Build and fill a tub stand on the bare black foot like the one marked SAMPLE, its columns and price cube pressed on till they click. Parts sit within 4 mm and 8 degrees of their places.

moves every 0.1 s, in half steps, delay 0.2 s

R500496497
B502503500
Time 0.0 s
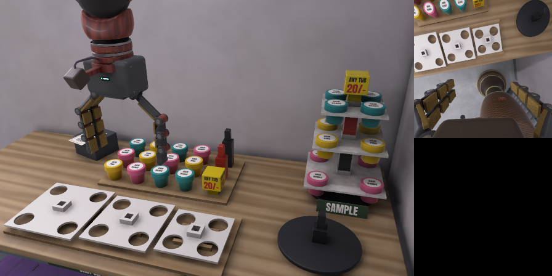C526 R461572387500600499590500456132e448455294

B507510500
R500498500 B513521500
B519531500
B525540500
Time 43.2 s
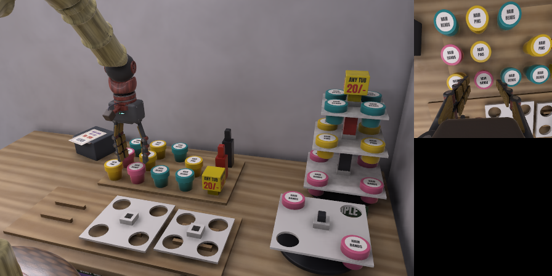C526 R438626488500600500593500464068e422487409

hold
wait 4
R501508499
R503520497
R503528497
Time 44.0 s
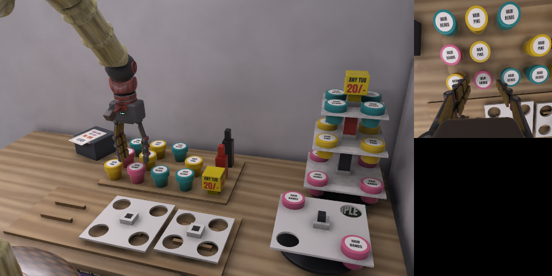C526 R438626488500600500593500464068e423488409

R501526499
R500520497
R500512497500500500487
R500504497
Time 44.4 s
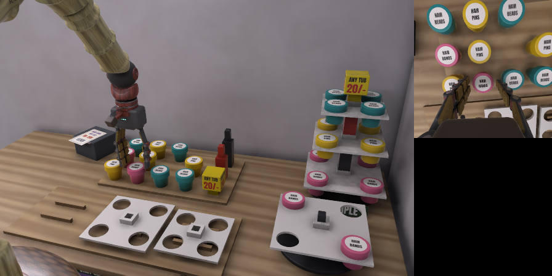C526 R438633488500600500593500464068e423491411

hold
R501498496
hold
hold
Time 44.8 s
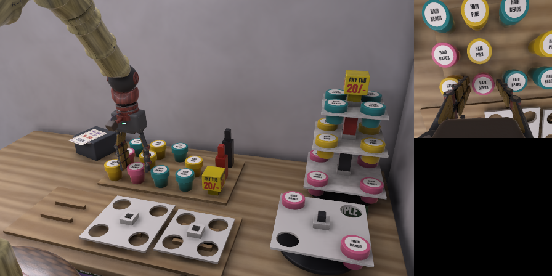C526 R438634488500600500593500464067e423492412

R501496499
R501496499500500500496
hold
hold
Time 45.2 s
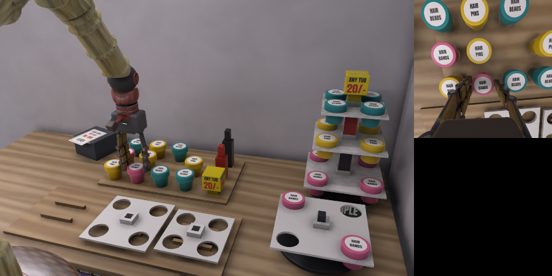C526 R438634488500600500593500464057e423492412

R500480497
R501460496
R505432494
R514416491
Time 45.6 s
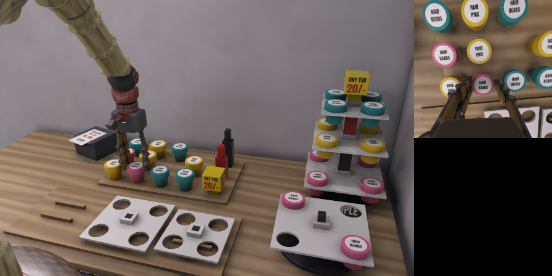C526 R438631488500600500593500464056e423490410

R536416482
R559430470
R581456461
R596478456
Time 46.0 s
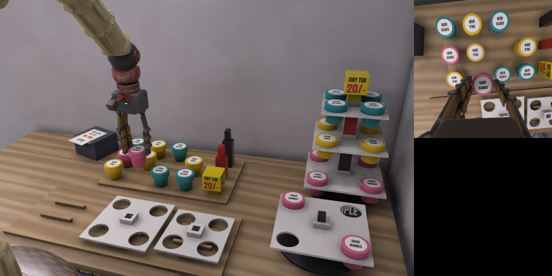C526 R445615485500600500593500464056e425481402

R602494453
R602494453
R600492452
R600490452
